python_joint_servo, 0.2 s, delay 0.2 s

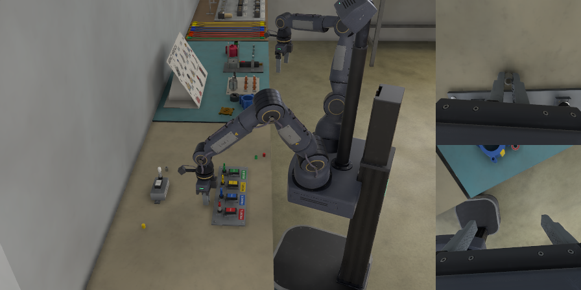R joints -12 3 -27 89 -18 83 -14, 377 -389 246, 0 0 -100, 0 -100 0, 110. L joints 30 24 0 102 -24 47 -1, 399 428 18, 0 0 -100, 23 -97 0, 12. Torso joints 497. Base. Camera -231 1576 1177, 37 -74 -57, -90 -43 -3
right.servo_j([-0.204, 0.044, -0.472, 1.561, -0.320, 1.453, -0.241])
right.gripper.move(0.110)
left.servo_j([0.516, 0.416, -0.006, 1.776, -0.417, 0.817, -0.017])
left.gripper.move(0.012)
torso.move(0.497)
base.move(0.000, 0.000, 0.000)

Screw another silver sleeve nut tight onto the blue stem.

left.servo_j([0.483, 0.375, -0.029, 1.768, -0.391, 0.866, 0.102])
left.gripper.move(0.009)
